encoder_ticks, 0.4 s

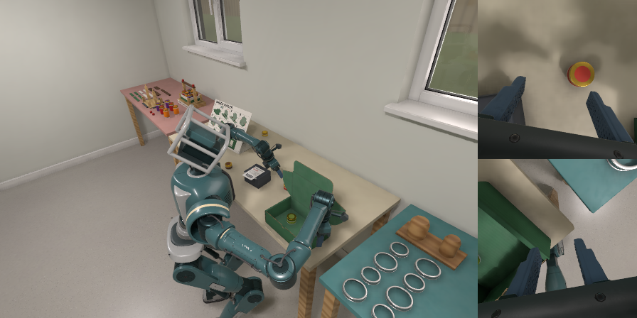R joints 88 53 -75 100 -87 105 -128, 457 -263 938, -4 0 -100, -8 -100 0, 44. L joints 90 64 -87 128 -113 86 -103, 439 257 905, 42 10 -90, 22 -98 0, 80. Torso joints 303. Base. Camera 108 -952 1829, 8 83 -55, 99 -15 -8
3048,2646,1195,3185,1058,3242,594,44,3074,2777,1056,3504,766,3031,874,80,303,0,0,2048

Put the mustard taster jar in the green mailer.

3048,2646,1195,3185,1058,3242,595,44,3074,2778,1056,3505,765,3031,874,80,303,21,47,2016
